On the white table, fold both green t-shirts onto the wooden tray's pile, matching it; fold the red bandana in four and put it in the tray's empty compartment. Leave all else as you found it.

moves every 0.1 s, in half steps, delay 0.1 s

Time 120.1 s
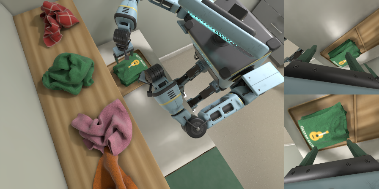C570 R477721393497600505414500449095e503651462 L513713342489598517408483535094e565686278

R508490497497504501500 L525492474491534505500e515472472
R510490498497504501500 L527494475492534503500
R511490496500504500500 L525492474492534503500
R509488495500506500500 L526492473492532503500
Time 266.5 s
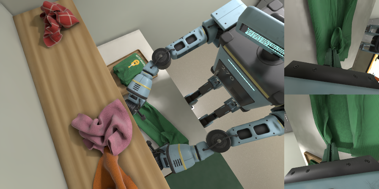C570 R507753326534587536441550436003e531678365 L542752260540581542573444538003e588681261

Le502500501
L500500500
hold
hold
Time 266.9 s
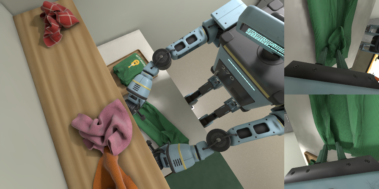C570 R506753326535587536441550436029e531678364 L542752260540581542573444538029e589681261

hold
hold
hold
R498492499 L494496495496500503500e511494459
R495484496499500502500 L493488492495500506500
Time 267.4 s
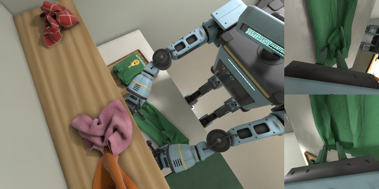C570 R507753326535586536441550436029e531678364 L542752260540581542573444538029e589681261

R494480493 L495482491495498506500
R494480493 L496482494495498506500
R494474495499500502500 L493478492488498512500
R492464494 L492470489479496517500
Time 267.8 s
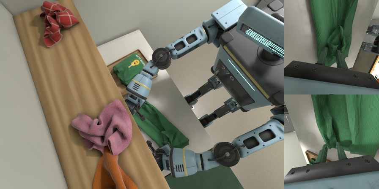C570 R506750325534587536441550436029e530676364 L541749259537585539575449541029e593678247

R494462499497506507500 L494466495476492518500
R499468506493512514500 L497470505476488518500
R500476513491518520500 L500474513478484514500
R501482516487520523500 L502476519480482510500e520478472
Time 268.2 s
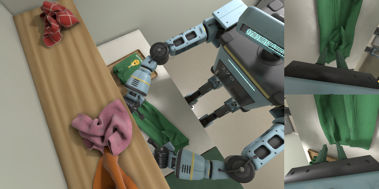C570 R505742325530590532436544437029e526672371 L540743258523594525578466552029e600670233

R502486519487522523500 L502480519482480509500
R502486519488524521500 L502482519485478508500
R501486516486524520500e489480566 L501480516486478507500
R501486516486524520500 L500480518487476505500
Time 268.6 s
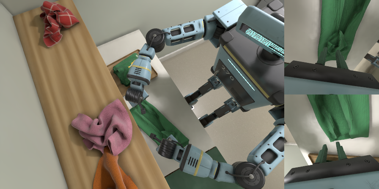C570 R505739329518596520420526446029e522668388 L540738262513598515571481567029e603665228

R503484517487526518500 L500480520489472506500
R501482516488526516500 L498478519489470506500
R501482516489526515500 L499478517491470505500
R503484517490526511500 L498478519491468505500
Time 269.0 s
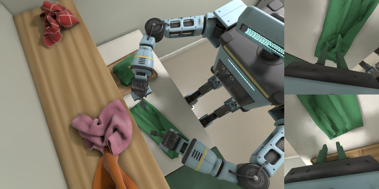C570 R505736332506599508409509460029e521664401 L540734266506600507557491582029e603661227

R503482517491528509500 L497478521491466505500
R503482517490526506500 L496478522493468506500
R504484520490526506500 L494478522493468506500
R502484519490526506500 L494478522493466506500
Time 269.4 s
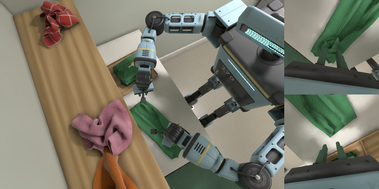C570 R506732336500600500402500479029e522662410 L539729270500600502536498593029e602658228

R501486516493522506500 L495482520493472506500
R501490512496516505500 L496486514496480505500
R502494505496510503500 L498494508497488501500
L499498502
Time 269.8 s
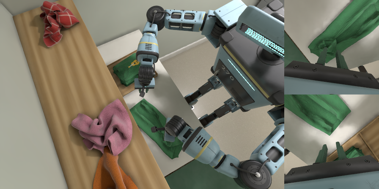C570 R507729339495600495400494495029e523662417 L538725274496600497516504599029e600655230

hold
R500502500
hold
hold
L508508502499508502472
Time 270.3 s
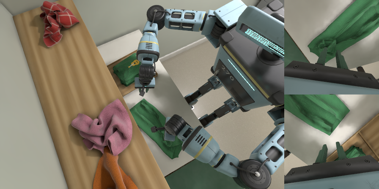C570 R507729339494600494400494497029e524662418 L538725274497600496514504599029e600655230

L515516505499518502500
L523522507498526499500
L529526509498532499500
L531528510497534501500
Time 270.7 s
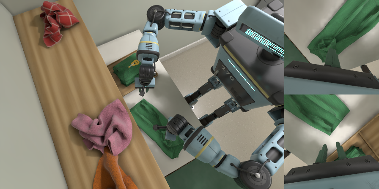C570 R507729339494600494400494497029e524662418 L541728275496600496525505597000e601656229

L530528507497534501500
L530528507498536499500
L531530510498536499500
L531530510497534501500e504504497
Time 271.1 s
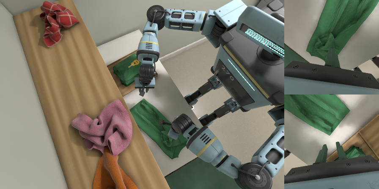C570 R507729339494600494400494497029e524662418 L547734277495600496550507587000e603658227

L532528508497534501500
L530526507497534501500
L530528507498532499500
L523522508498526499500
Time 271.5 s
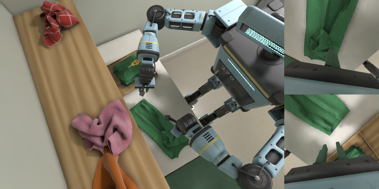C570 R507729339494600494400494497029e524662418 L554740279493600495570508571000e604660226

L516516508498518499500
L507508503500510500500
hold
L501500498500500500500
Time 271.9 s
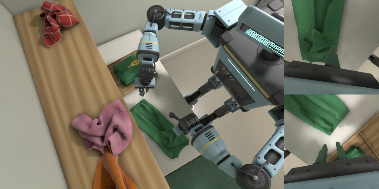C570 R507729339494600494400494497029e524662418 L558744280493600495579509560000e605661226

hold
hold
L503510499
L504522495500498500500
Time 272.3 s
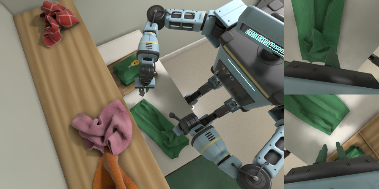C570 R507729339494600494400494497029e524662418 L558744280493600495580509560000e605661225

L505532494500496500500
L506536492500494500500
L508532493
L505522494
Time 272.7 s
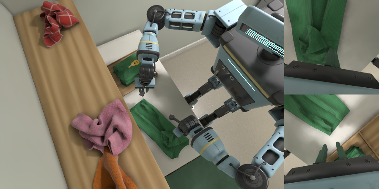C570 R507729339494600494400494497029e524662418 L559751278494600495578508562000e606665225

L501510498
L502504501500498500500
hold
hold
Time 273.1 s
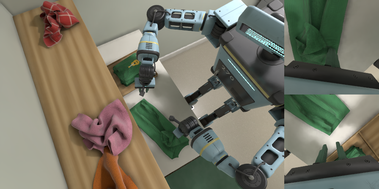C570 R507729339494600494400494497029e524662418 L560753278493600495577508563000e606667225

hold
L500504500
L500508500
L500512500
L498512499
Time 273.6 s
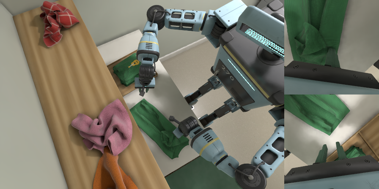C570 R507729339494600494400494497029e524662418 L560754278493600495577508563000e606667225

L498512499
L500512500
L502512501
L500510500
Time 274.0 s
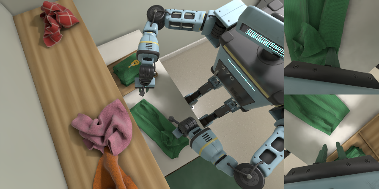C570 R507729339494600494400494497029e524662418 L560757278493600495577509563000e606669226

L500508500
L500500500
hold
hold
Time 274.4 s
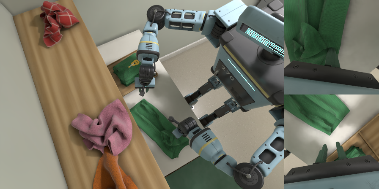C570 R507729339494600494400494497029e524662418 L560757278493600495577509563000e606669226

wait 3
L494500495500500500540
L485498489500500500540
L483498485500500500540
L483500485500500500540
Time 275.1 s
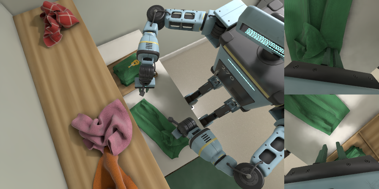C570 R507729339494600494400494497029e524662418 L558757277493600495577508563018e606669226

L482498487499500502540
L482498487499500502540
L482498487500500500536
L483498485
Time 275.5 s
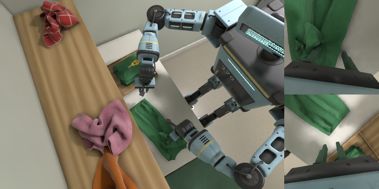C570 R507729339494600494400494497029e524662418 L555757274493600494577509563075e606669226

L482498487
L484498488
L490500493
L495500496
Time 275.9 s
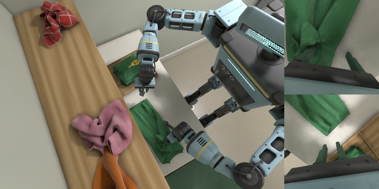C570 R507729339494600494400494497029e524662418 L551756271493600494577509563097e605669227

hold
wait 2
L500500500501500498500
L500502500504502495500
L500502500505502494500
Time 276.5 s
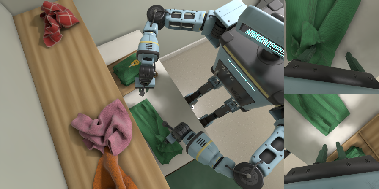C570 R507729339494600494400494497029e524662418 L550756270494600495577508563097e605669227

L500504500505500494500
L500504500505500494500
L500504500506500492500
L500504500506500492500
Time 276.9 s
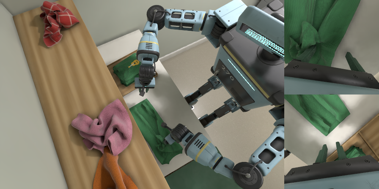C570 R507729339494600494400494497029e524662418 L550757270498600499578502563097e605670227

L500506500506500492500
L500504500504500495500
L500500500498500504500
hold
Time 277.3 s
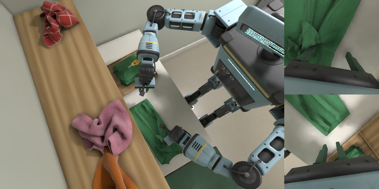C570 R507729339494600494400494497029e524662418 L550757270503600502578496563097e605671228

hold
hold
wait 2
L506502501
L513502506500498500500
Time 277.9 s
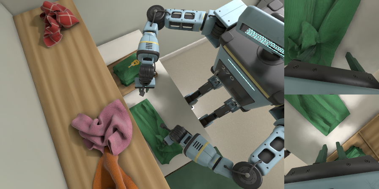C570 R507729339494600494400494497029e524662418 L550757270501600501578498563097e605670227

L517502510500496500500
L521502512500494500500
L522502515501492498500
L521502516501490498500
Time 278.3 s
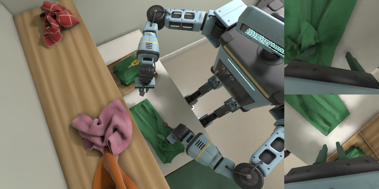C570 R507729339494600494400494497029e524662418 L554757272501600501576499565097e606670226

L521502516500490500500
L521502516500490500500
L521500516501490498500
L519500516501488498500
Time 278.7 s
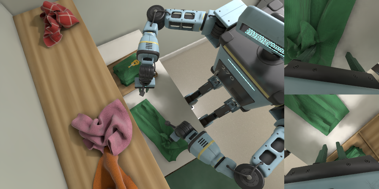C570 R507729339494600494400494497029e524662418 L558757276500600501571499571097e607671226

L518500517501488498500
L518502517500490500500
L517502519500492500500
L517500519501492498500
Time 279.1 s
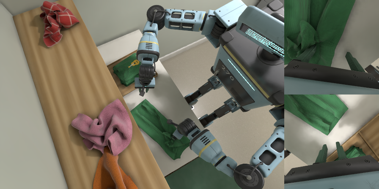C570 R507729339494600494400494497029e524662418 L562757279501600501566499576097e608672225

L517500521501492498500
L515502520500492500500
L512502517500494500500
L508500511501496498500
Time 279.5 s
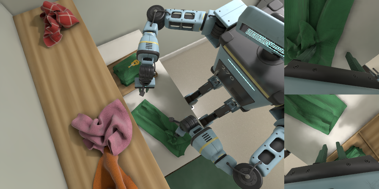C570 R507729339494600494400494497029e524662418 L566757284501600501560499580097e607673226

L504500506
hold
hold
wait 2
L505482503
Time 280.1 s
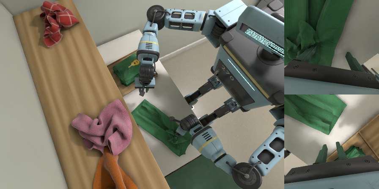C570 R507729339494600494400494497029e524662418 L566757285501600501559499580097e607673227

L508458506
L501436507500496500500e497460492
L493426506500490500500e494454493
L476428500500482500500
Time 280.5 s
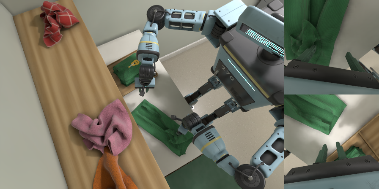C570 R507729339494600494400494497029e524661418 L567750286501600501558498581097e607669225

L461436493498474499500
L446442488497470501500
L441452485499470502500
L449468487500478500500
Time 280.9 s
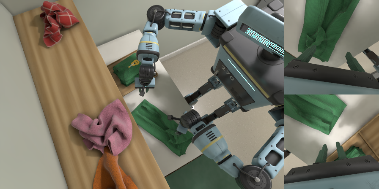C570 R507729339494600494400494497029e524661417 L560735285500600500543500590097e605661226

L462480491500486500500
L480490495
L495498497500498500500
L500500500
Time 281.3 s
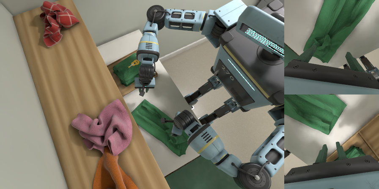C570 R507729339494600494400494497029e524662417 L551730283500600500533500595097e603659228

hold
hold
R501500498 B500500499
R500500496500498500500 B501501497
R502500492 B501502494
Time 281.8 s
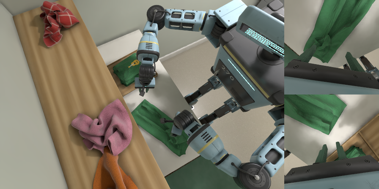C570 R507729339494600494400494497029e524662418 L551730283500600500533500595097e602659228

R501500489500496500500 B502503491
R501500487500496500500 B503503489
R503500484500494500500 B503504487
R504500482500494500500 B503504485
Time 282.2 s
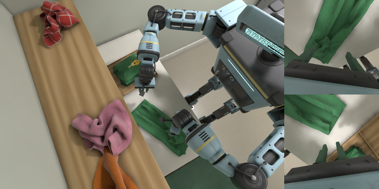C570 R507729339494600494400494497029e525662417 L549730284500600500535500594097e599659227

R505500480500494500500 B504505484
R506500478500492500500 B504506482
R505500476500492500500 B505506480
R506500474500492500500 B505506479
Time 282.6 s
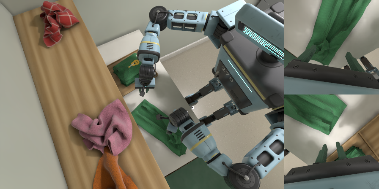C570 R507729339494600494400494497029e527662417 L546730286500600500540500592097e593659227

R504500473500490500500 B505506478
R505500471500490500500 B505507477
R506500472500490500500 B506507476
R506500472500490500500 B506507476
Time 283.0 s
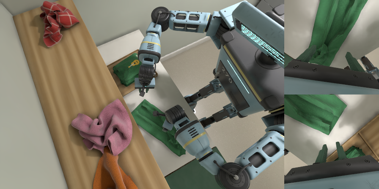C570 R507729339494600494400494496029e530663416 L541730290500600500546500589097e585659227

R505500471500492500500 B506507476
R506500472500492500500 B505507476
R506500472500490500500 L500500500 B505507477
R506500474500490500500 B505507478
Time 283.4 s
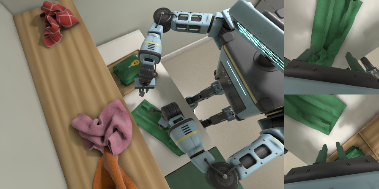C570 R507729339494600495400494497029e532663415 L537730293500600500552500585097e576659228

R506500474500492500500 B505506479
R505500476500492500500 B505506479
R503500479500492500500 B504506481
R505500480500494500500 B504505483
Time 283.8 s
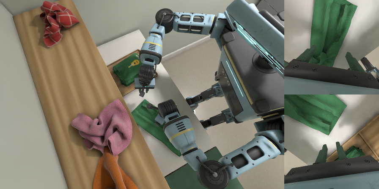C570 R507729339494600495400494497029e535663414 L533730297500600500558500582097e568659229

R504500482499494502500 B504504485
R502500486499494502500 B503504487
R501500487500496500500 B502503489
R503500488500496500500 B502503491
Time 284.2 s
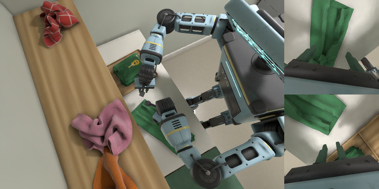C570 R507729339494600494400494497029e537664414 L530730299500600500561500579097e562659231

R503500493 B502502493
R502500496 B501501496
hold
R500500500
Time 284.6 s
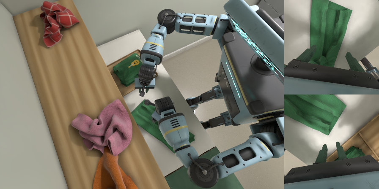C570 R507729339494600494400494497029e538664413 L529730300500600500562499578097e559659231

hold
hold
hold
R500508500e500514500 L500508500e501516498
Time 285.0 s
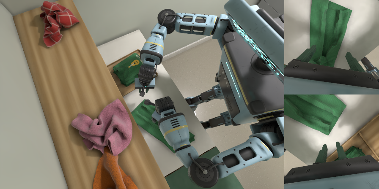C570 R507729339494600494400493497029e538664413 L530730300500600500562500578097e559659231

R502526501501500498500e499546502 L502526501501500498500e498552495
R504546502e496576505 L504544500e497584492
R502554501501500498500e496586505 L503552499e495596491
R498546499e496580505 L498546499e496590494
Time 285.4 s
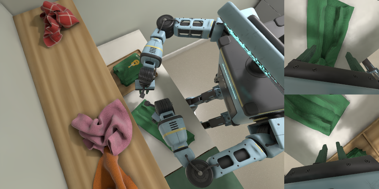C570 R507736339495600495400495497029e538673414 L530737301502600501562498578097e559669230

R497542501499500502500e496574503 L498542499e497584496
R497530501e498566504 L496532498e497574496
R497512501e497548501 L496514500499500502500e498556499
R498500499499500502500e500524500 Le500530500
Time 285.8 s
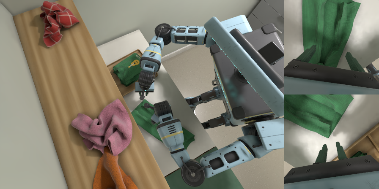C570 R507744339495600494400494497029e537689414 L530745300501600501562499578097e559687229

L500498500
hold
hold
L500502500
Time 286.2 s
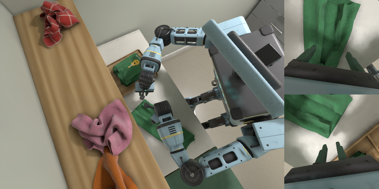C570 R507744339494600494400493497029e537692415 L530745300500600500562499578097e559691229

R501502503500504500513 L496500498500496500460
R503500508497512501500 L493500497500488500460
R503500512496520500500 L486498493500478500460
R504500515491526500500 L481498493500470500468
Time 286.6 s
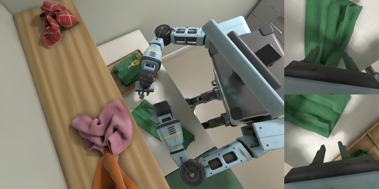C570 R507744340493600493400493503042e537692416 L528745300500600501558499582067e559691229

R507502514489530499500 L478498494500466500500
R507502514491532500500 L477498493500464500500
R506502511491532500500 L475498493499464502500
R506500507491530500500 L475500493497466501500
